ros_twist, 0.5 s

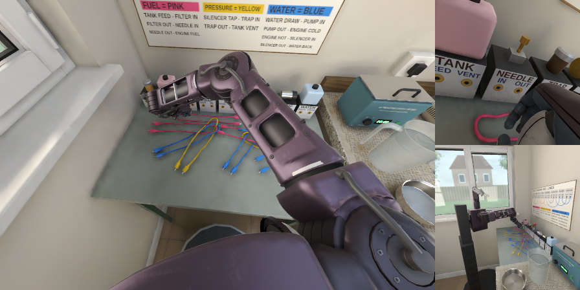R 625 -16 39, 20 14 -97, 56 -83 0, 3, tips 15 27 89, 16 48 90, 5 37 62, -8 34 55, -18 33 50. Base. Head -18 56. Camera 119 -22 529, 53 -17 -83, -31 -95 0

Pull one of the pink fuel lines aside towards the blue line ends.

twist: {linear: {x: 0.022, y: 0.013, z: -0.037}, angular: {x: 0.00, y: 0.00, z: 0.00}}
gripper: {position: 0.002}
thumb: {thumb_x: -0.002, thumb_y: -0.010, thumb_z: 0.009}
index: {index_x: -0.003, index_y: 0.018, index_z: 0.010}
middle: {middle_x: 0.000, middle_y: -0.001, middle_z: 0.002}
ring: {ring_x: 0.000, ring_y: 0.000, ring_z: 0.002}
little: {little_x: -0.002, little_y: 0.000, little_z: 0.000}
cmd_vel: {linear: {x: 0.000, y: 0.000}, angular: {z: 0.000}}
head: {pan: 0.00, tilt: 0.00}
